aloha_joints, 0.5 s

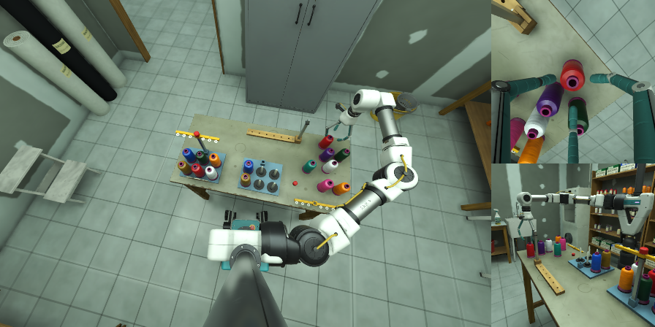R joints 102 59 -102 57 -84 88 -99, 616 -504 146, 0 0 -100, 11 -99 0, 65, tips 0 -39 200, 34 20 200, -34 20 200. Torso joints 333. Base. Camera 76 -9 1032, 36 2 -93, 3 -100 -1
[1.772, 1.035, -1.782, 1.001, -1.469, 1.544, -1.719, 0.37, 0.000, -0.039, 0.200, 0.034, 0.020, 0.200, -0.034, 0.020, 0.200, 0.333, 0.000, 0.000, 0.000]

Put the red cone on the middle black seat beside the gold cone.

[1.688, 1.032, -1.783, 1.000, -1.464, 1.460, -1.717, 0.38, 0.000, -0.039, 0.200, 0.034, 0.020, 0.200, -0.034, 0.020, 0.200, 0.333, 0.000, 0.000, 0.000]
